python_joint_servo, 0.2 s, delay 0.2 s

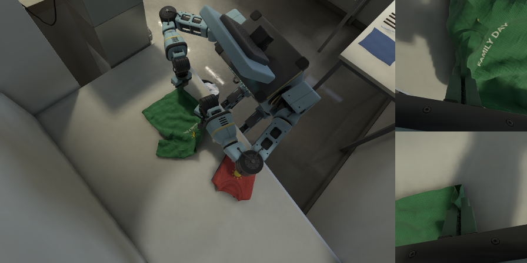R joints 110 62 -89 139 78 -88 -19, 358 -239 33, 1 0 -100, -99 -10 -1, 3. L joints 119 22 -86 119 88 -93 -60, 389 39 90, 0 -1 -100, 38 -92 1, 3. Torso joints 314. Base. Camera 751 385 1117, -28 -29 -92, -84 54 8
right.servo_j([1.927, 1.078, -1.548, 2.421, 1.364, -1.538, -0.329])
right.gripper.move(0.003)
left.servo_j([2.082, 0.386, -1.501, 2.084, 1.540, -1.627, -1.056])
left.gripper.move(0.003)
torso.move(0.314)
base.move(0.000, 0.000, 0.000)

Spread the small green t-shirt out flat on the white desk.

right.servo_j([1.928, 1.109, -1.542, 2.415, 1.371, -1.534, -0.364])
right.gripper.move(0.004)
left.servo_j([2.113, 0.454, -1.450, 2.203, 1.607, -1.660, -1.048])
left.gripper.move(0.000)
